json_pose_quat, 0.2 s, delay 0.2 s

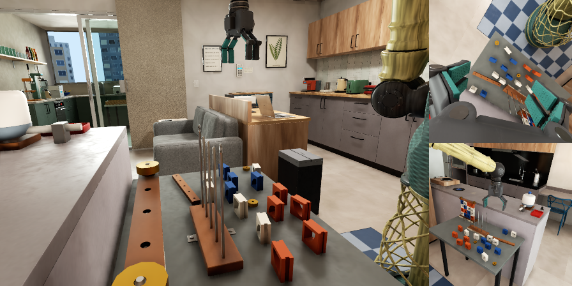R 500 -537 416, 0 0 -100, 0 100 0, 112. Base. Camera 1046 106 350, -55 -80 -24, -82 57 -3
{"arm": {"position": [0.500, -0.537, 0.416], "rotation": [0.000, 0.000, 1.000, 0.000], "gripper": 0.112}, "base": [0.000, 0.000, 0.000]}

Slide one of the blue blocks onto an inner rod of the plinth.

{"arm": {"position": [0.501, -0.538, 0.415]}, "base": [-0.013, 0.000, 0.000]}
